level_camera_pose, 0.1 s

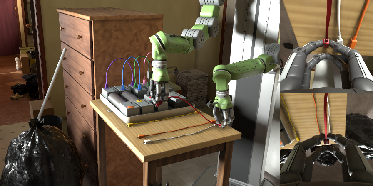R 84 449 1261, 0 100 -1, 35 -1 -94, 2, tips 18 -9 146, 18 9 146, -18 6 145, -18 -4 146. L 413 609 1386, 14 99 7, -43 0 90, 8, tips 18 12 146, 18 -13 146, -18 -6 144, -18 5 144. Base. Camera 636, 0 31 95, 100 0 0
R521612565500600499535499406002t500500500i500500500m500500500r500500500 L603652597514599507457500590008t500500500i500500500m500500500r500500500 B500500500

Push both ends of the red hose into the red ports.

R521612565500600499535499406000t500516492i500477488m500477486r500524486 L603652597514599507457500590000t500495498i500508497m500503499r500497499
